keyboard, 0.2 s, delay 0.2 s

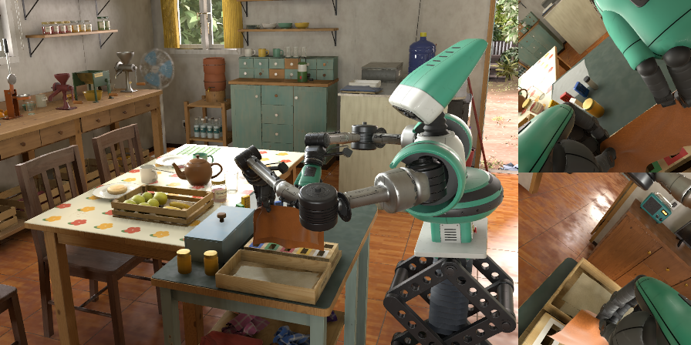R 152 603 1566, 0 100 1, -35 1 -94, 0, tips 14 54 119, 19 60 126, 4 60 123, -13 56 121, -28 58 109. L 11 611 1602, 1 100 0, -36 0 -93, 0, tips 20 -48 119, 21 -61 125, 5 -45 125, -13 -48 122, -28 -86 110. Base. Camera 1594, -1 29 96, 100 2 0

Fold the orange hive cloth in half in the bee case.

R> a6 f10 s14 L> a5 f9 s14
